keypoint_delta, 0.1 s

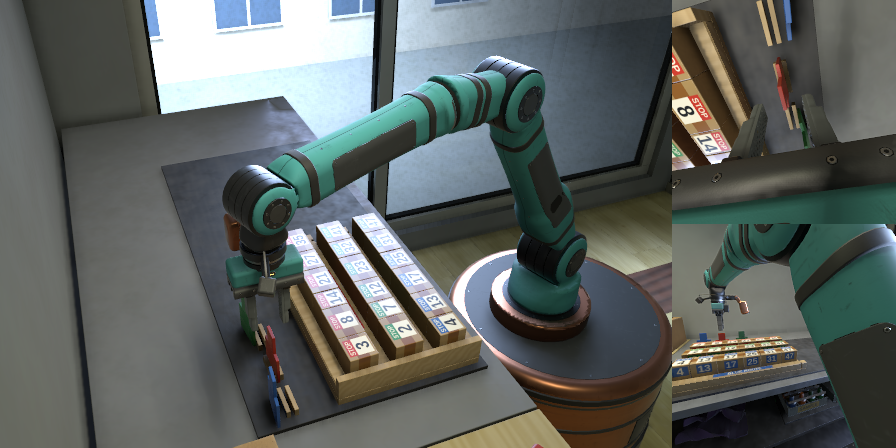R -105 723 794, 0 100 0, -93 0 -37, 40. Camera 852, 0 56 83, 100 0 0

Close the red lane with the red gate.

R499499501497501497505501500
